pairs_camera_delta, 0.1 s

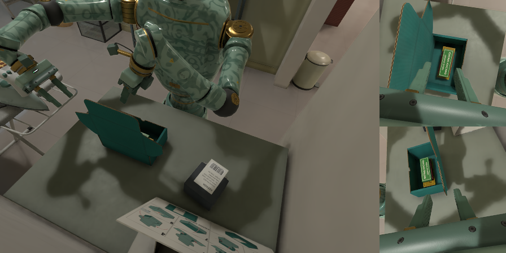R -429 -93 687, 57 68 46, -40 72 -57, 41. L -198 -102 662, -48 51 71, 39 -60 70, 44. Base. Camera 1532, 6 -61 -79

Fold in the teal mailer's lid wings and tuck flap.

R: position x=-1 y=+0 z=+0 rotation rx=+0.0 ry=+0.0 rz=+0.1 | L: position x=-29 y=-12 z=-32 rotation rx=-1.3 ry=-2.3 rz=+1.9 | base forward=+0 left=+0 turn_left=+0.0
